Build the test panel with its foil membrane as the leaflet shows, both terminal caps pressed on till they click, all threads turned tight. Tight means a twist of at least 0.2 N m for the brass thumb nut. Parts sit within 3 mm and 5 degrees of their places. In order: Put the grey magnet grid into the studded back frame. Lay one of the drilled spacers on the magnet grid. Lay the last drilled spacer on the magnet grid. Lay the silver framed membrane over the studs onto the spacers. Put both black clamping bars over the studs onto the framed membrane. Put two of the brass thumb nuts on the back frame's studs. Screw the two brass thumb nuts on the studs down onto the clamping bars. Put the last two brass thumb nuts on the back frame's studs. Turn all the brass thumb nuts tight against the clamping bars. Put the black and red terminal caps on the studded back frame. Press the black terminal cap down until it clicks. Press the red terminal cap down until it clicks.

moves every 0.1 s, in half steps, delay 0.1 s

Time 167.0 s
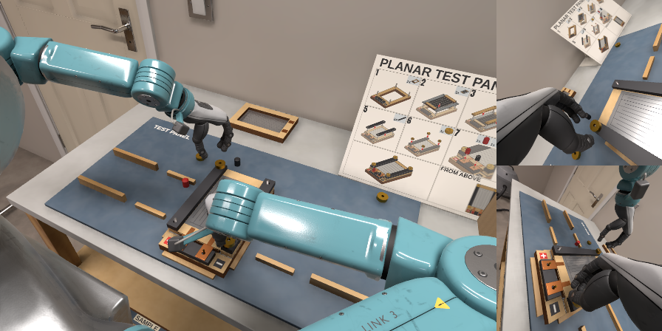C541 R486635349499600500480500598010t518537623i523561625m506563625e555577289 L478625404500600500423500436033t515477625i524430625m507429625e387566390

R502474501t498487500m500505500 L500474500
R500476500t499495500 L500476500
R500486500t500499500 L500484500
R500494500t500501500
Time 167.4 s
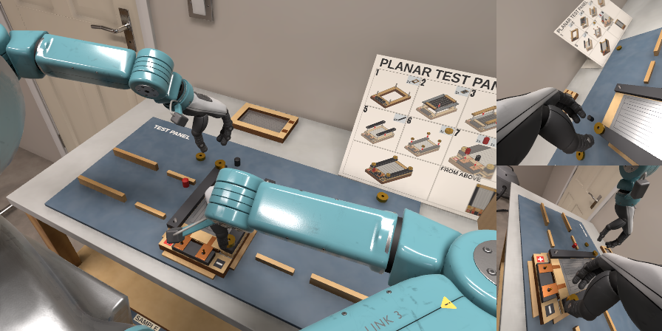C541 R486630349500600499480500598033t515522624i524570626m506570625e555574289 L478621404500600500423500436033t515477625i524430625m507429625e386564390

hold
hold
hold
R503500499500488500500 L502508501500512500500
R506502501500474500500 L504514500500526500500
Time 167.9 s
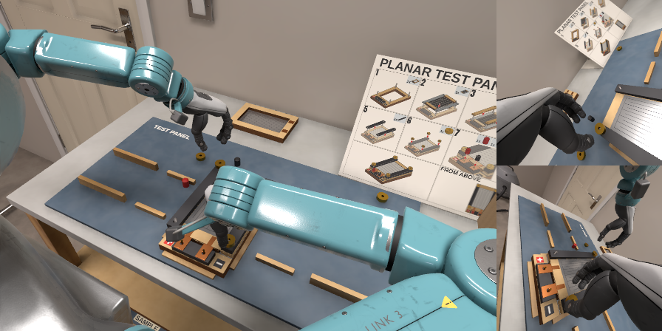C541 R486630349500600499479501598032t515523624i524570626m506570625e555574289 L478620404500600500422500437033t515477625i524430625m507429625e386563390

R510502502500456500500 L509524500500544500500
R513502501500442500500 L511532500500556500500
R513502501500436500500 L510536502500562500500
R512504503500440500500 L510536502500560500500
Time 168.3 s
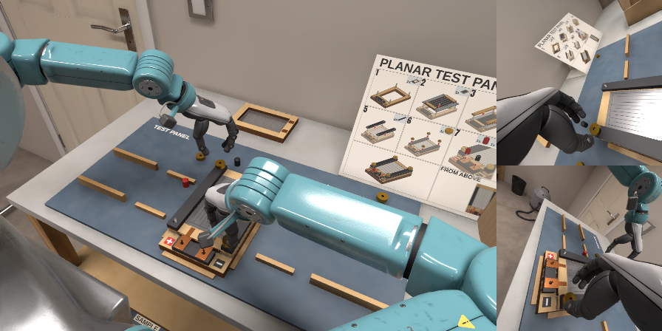C541 R488630349500600499448501585032t515523624i524570626m506570625e557573284 L480626404499600500406499466033t515477625i524430625m507429625e385568390

R510512502502452501500 L509534500501548498500
R508520501502468501500 L504534500501530498500e511526500
R504524500500484500500 L500530500502514501500
R501522498 L500524500
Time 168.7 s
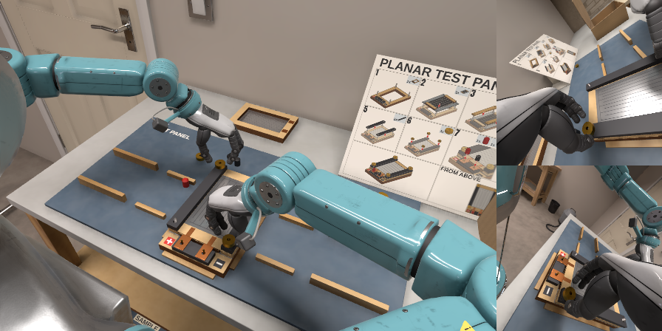C541 R490634349500600499424500565032t515523624i524570626m506570625e558575283 L481633404500600500400500495033t515477625i524430625m507429625e387577391

R500516500 L500518500500502500500
R500510500 L500510500
hold
hold
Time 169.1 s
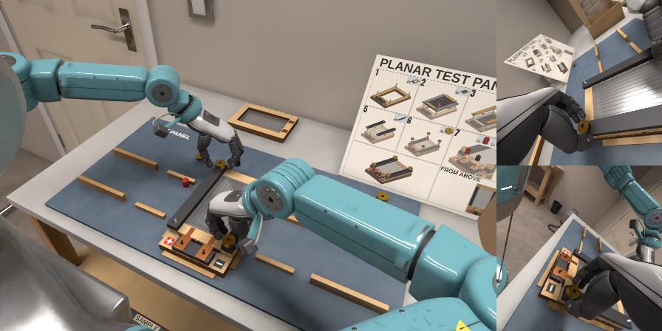C541 R490636349500600499424500565032t515523624i524570626m506570625e558576283 L481636404500600500400500496033t515477625i524430625m507429625e388578391

hold
R499500497t500505500i500494500m500495500 L498500499t500494500i500505500m500505500
R500500496t500510500m500490500 Li500510500m500511500
Ri500493499m500495500 L498500499t500495500i500504500
R501500498t500504500i500495500m500499500 Lt500495500i500505500m500505500
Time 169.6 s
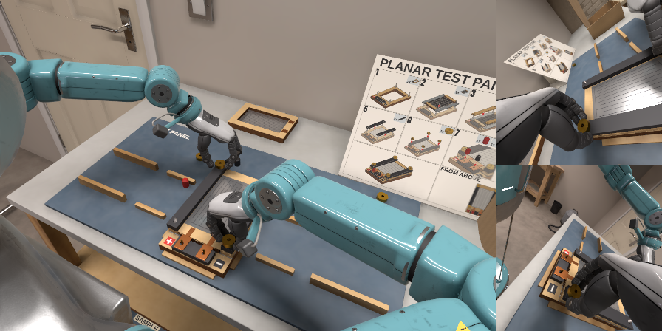C541 R490636349500600499424500565021t515529625i524564626m506566626e558576283 L481636404500600500400500496021t515472625i524436626m507437626e387578391

Rt500502499i499497499m500497498 Lt500495500i500499500m500499500
Rt501508497i499495498m500494497 L498500499t500497499i500502500m500503499
R498500499t501514496i498492497m500492497 L496500498t501492497i499505498m499507497
R494500499t502514496 L494500499t501488496i499508497m499509496
R488500501t501509498i499494499m500496499 L488500501500502500500t501488496m499509496
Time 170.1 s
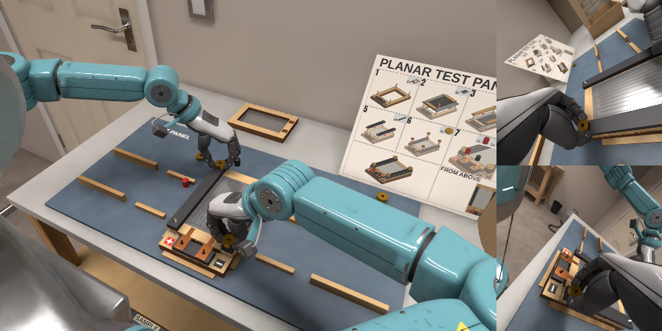C541 R490636349500600499424500565018t514531624i524563625m507563624e558576283 L481636404500600500400500496019t515470624i524436625m506437625e387578391

R484498502500502500500 L486500502t501487496i499508498m500509497
R481498503t502511497i499494498 L481500503
R481500503500502500500t503513496m499496499 L480500504500502500500
R482500501t503515495i499493497m499495498 L480500504
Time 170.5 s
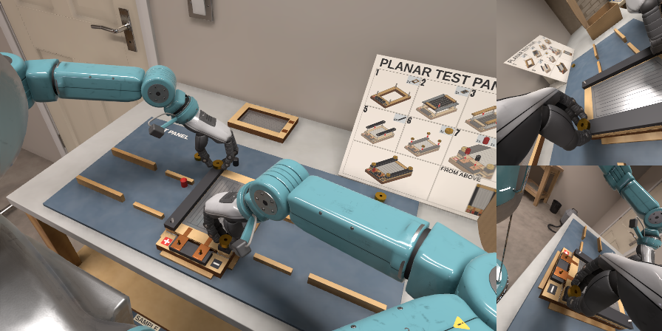C541 R487636349500600499425501566018t514530624i524562625m507562624e557576285 L479636404500600500400500497018t516469624i524436625m507437626e384578391

R482500501500502500500i499493498 L483500503499502502500
R481500503 L486500502
R482498501500502500500 L488500503
R484498502
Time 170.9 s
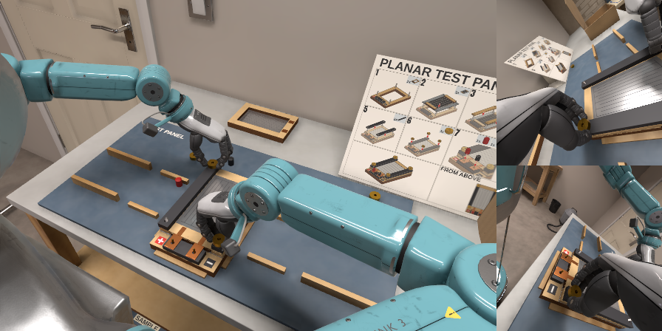C541 R484636349500600499426501567017t514530624i524562625m506562624e556576288 L476636404500600500400500498017t516469624i524436625m507437626e382579391

R488500501
hold
R496498500
hold
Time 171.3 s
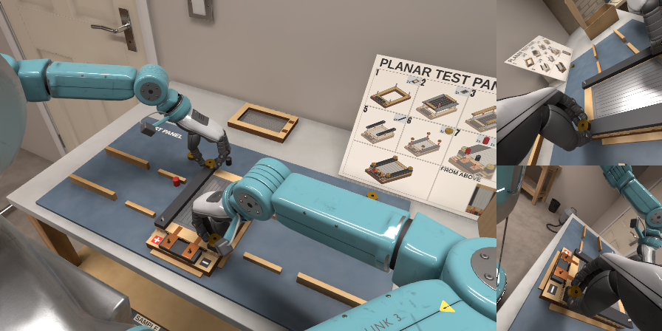C541 R483636349500600499426501567018t514529624i524562625m506562624e556576289 L475636405500600500400500498018t515470624i524437625m507438625e382579391

hold
Rt502508498i499497499m500498499 Lt500493498i499504499m500504498
Rt501500500i500500501m500499500 Lt500499500i500500501m500501500
Rt500499500i500501500m500501500 Lt500501500i500499500m500499500
Rt500499500i500502500m500502500 Lt500501500i500498500m500498500
Rt500499500i500503500m500503500 Lt500502500i500498500m500498500
Rt501499500i500503500m500503500 L500500500500502500500t500503500i500497500m500497500
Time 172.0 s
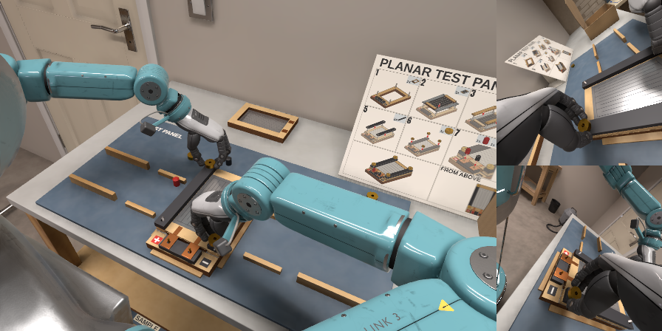C541 R482636349500600499426501567022t513526624i524563625m506563624e556576289 L475636405500600500400500498022t515472624i525435626m507436626e382578391

Rt502494500i500508500m500507501 Lt500507500i500493500m500492500
Rt502494500m500507501 Lt500505500
hold
Rt501500500 Lt500501500i499499500
